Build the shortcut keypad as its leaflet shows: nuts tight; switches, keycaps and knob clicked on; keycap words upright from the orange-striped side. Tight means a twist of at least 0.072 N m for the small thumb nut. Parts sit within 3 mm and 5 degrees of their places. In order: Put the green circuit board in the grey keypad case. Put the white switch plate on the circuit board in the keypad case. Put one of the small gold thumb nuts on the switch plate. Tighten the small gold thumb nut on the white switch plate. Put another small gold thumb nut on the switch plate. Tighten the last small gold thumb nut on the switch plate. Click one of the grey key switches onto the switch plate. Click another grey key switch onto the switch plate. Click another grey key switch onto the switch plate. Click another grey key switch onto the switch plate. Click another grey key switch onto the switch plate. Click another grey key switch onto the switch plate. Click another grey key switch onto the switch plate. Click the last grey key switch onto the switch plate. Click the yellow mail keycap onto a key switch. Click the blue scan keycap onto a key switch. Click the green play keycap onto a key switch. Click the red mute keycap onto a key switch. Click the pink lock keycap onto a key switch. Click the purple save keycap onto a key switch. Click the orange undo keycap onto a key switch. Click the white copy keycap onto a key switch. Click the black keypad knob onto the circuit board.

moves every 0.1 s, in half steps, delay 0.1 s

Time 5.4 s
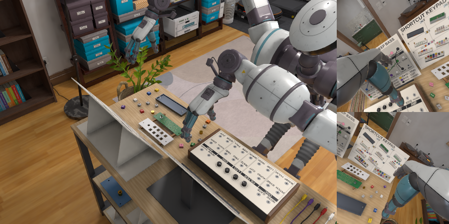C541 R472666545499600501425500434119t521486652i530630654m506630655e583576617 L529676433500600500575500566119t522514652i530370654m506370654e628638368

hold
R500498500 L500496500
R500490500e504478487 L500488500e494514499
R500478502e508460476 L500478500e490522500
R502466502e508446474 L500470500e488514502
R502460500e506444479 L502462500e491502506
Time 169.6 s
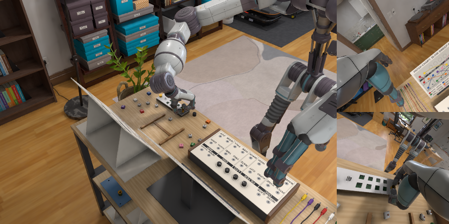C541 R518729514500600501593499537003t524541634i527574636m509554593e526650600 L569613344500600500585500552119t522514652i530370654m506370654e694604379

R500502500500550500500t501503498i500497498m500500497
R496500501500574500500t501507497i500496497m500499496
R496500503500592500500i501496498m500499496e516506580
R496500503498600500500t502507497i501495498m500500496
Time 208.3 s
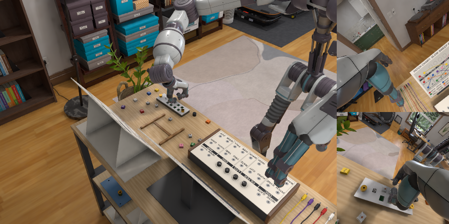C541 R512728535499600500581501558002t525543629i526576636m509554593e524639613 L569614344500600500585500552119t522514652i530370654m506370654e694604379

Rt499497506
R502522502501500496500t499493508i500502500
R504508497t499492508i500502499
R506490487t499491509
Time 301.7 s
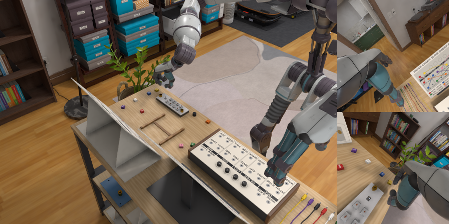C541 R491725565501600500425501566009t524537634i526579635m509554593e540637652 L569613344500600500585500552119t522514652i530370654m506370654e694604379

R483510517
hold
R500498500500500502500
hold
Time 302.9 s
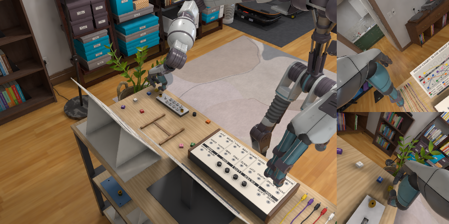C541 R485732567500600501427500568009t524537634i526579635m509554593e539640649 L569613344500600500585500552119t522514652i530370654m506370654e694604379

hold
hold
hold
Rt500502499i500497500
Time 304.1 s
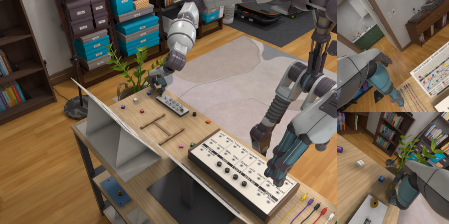C541 R485733567500600501427500568003t524540634i527573636m509554592e539641649 L569613344500600500585500552119t522514652i530370654m506370654e694604379

Ri501494496
R500496500t500508497i501492497m500500496
R500488500m500500496
R502478498m500500496
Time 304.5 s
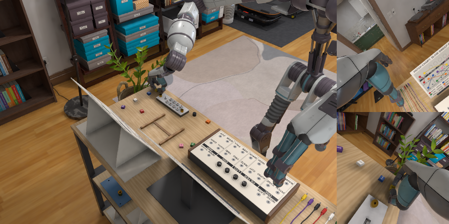C541 R485733567500600501427500568003t524540633i527573636m509554587e539640649 L569613344500600500585500552119t522514652i530370654m506370654e694604379

R503472493t501508497m500500496
R503476491
Ri502492496m500500496
hold
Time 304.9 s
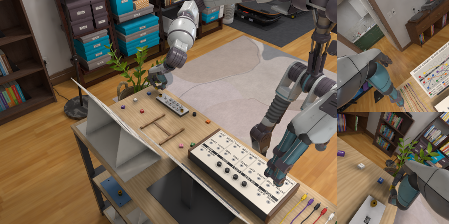C541 R485728565500600501427500568003t524540633i527572636m509554583e539639650 L569613344500600500585500552119t522514652i530370654m506370654e694604379

R500500500m500501497
hold
R500490500500498500500
R500474500500494500500i501492495m500501498
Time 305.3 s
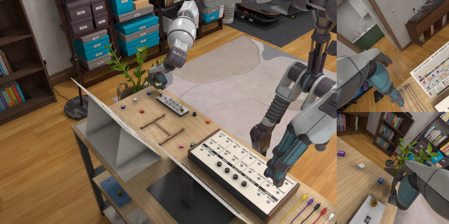C541 R485728565500600501427500568003t524540633i528573637m509555580e539639649 L569613344500600500585500552119t522514652i530370654m506370654e694604379

R504460487500478500500e501472516
R513456469500454500500e504466524
R520464454500436500500e507468527
R523478449500428498500
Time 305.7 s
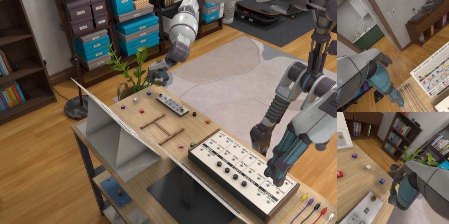C541 R486720561500600501414499551004t524540634i527572636m509556578e539635652 L569613344500600500585500552119t522514652i530370654m506370654e694604379

R523488447498424498500
R521494447498424500500
R523498447498424500500
R523500447498424500500e507480519
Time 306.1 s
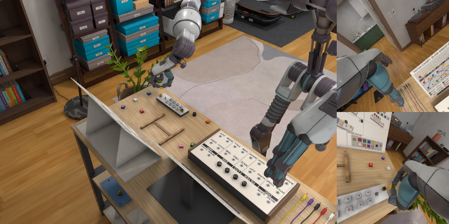C541 R491718551500600502400500501004t524540634i527572636m509556578e541631657 L569613344500600500585500552119t522514652i530370654m506370654e694604379

R523500445496426499500
R524502441496430499500
R523512447498444498500
R517522460498464498500
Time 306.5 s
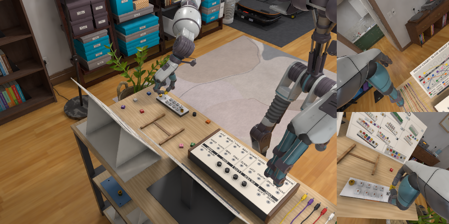C541 R496719538500600502414501449004t524540634i527572636m509556578e541628658 L569613344500600500585500552119t522514652i530370654m506370654e694604379

R510530476498482498500
R505528491
R502518498
hold
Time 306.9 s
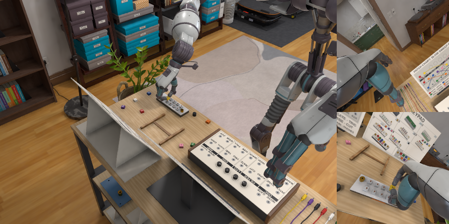C541 R497724535500600501418501442004t524540634i527572636m509556578e541631656 L569613344500600500585500552119t522514652i530370654m506370654e693604379

R500502500
hold
hold
hold
hold
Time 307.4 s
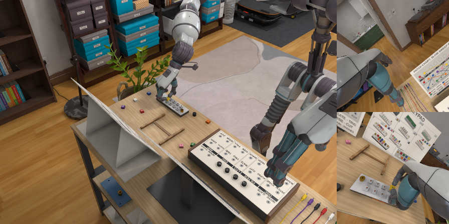C541 R497724535500600501418501442004t524540634i527572636m509556578e541631656 L569613344500600500585500552119t522514652i530370654m506370654e694604379

R500506500
R500512500
R500514500
R500510500
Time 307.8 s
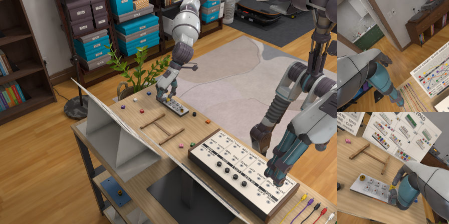C541 R497726535500600501418501442004t524540634i527572636m509556578e541631656 L569613344500600500585500552119t522514652i530370654m506370654e694604379

R500506500
hold
hold
hold
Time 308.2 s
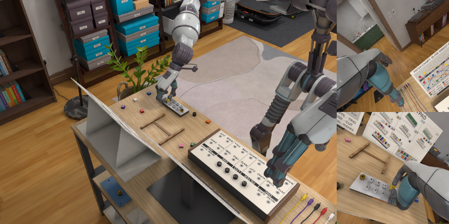C541 R497727535500600501418501442004t524540634i527573636m509556578e541632656 L569613344500600500585500552119t522514652i530370654m506370654e694604379

Rt501504499i501496498
Rt500499500i500499500
Ri500501500
hold
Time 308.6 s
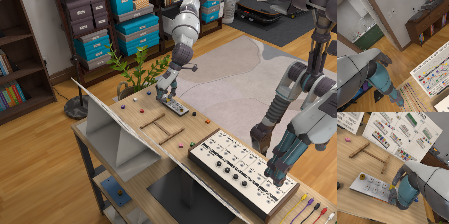C541 R497727535500600501418501442004t524540634i527573636m509556578e541632656 L569613344500600500585500552119t522514652i530370654m506370654e694604379

Rt500499500i500502500
Rt500498500i500502500
Rt500496500i500503500
Rt500498500i499504500m500499505
Rt500501500i499503499m500498509
